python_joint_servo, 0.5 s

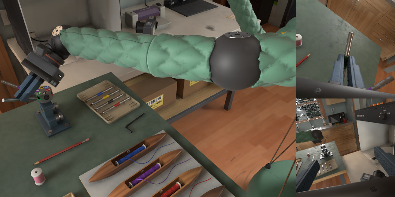R joints 5 30 30 135 -116 62 -11, 641 -462 322, 93 36 -7, 36 -93 2, 110. L joints 88 2 -103 40 -142 81 112, 1153 87 168, 57 64 -51, 81 -55 22, 9. Torso joints 643. Camera 807 681 643, -2 -77 -64, -100 2 0
right.servo_j([0.087, 0.527, 0.526, 2.353, -2.027, 1.083, -0.198])
right.gripper.move(0.110)
left.servo_j([1.534, 0.042, -1.793, 0.707, -2.476, 1.416, 1.948])
left.gripper.move(0.009)
torso.move(0.643)

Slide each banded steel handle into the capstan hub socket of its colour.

left.servo_j([1.532, 0.038, -1.794, 0.712, -2.478, 1.423, 1.956])
left.gripper.move(0.000)
